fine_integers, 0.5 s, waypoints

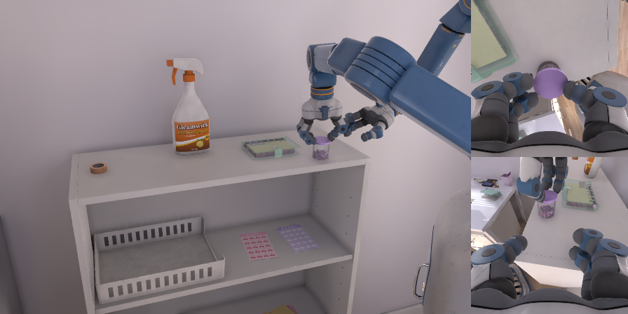R 414 -219 1109, 56 70 -43, 78 -62 0, 60, tips 0 -42 116, 15 40 117, -15 40 117. L 491 -106 1115, -3 -11 -99, -88 -46 8, 34, tips 0 29 108, 15 -28 110, -15 -26 109. Camera 223 965 1482, 41 -83 -37, -90 -44 0
41441,-21932,110913,-20989,-10083,-13169,6003,0,-4221,11620,1524,4035,11705,-1545,4049,11733,49078,-10591,111474,25937,-15701,501,3375,0,2900,10793,1548,-2829,10970,-1534,-2640,10936

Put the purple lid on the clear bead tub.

41435,-21905,110922,-20987,-10086,-13170,6021,0,-4212,11625,1524,3981,11697,-1545,3988,11728,49120,-10642,111272,26159,-15812,-106,1907,0,2400,10492,1544,-2331,10771,-1438,-2340,10835
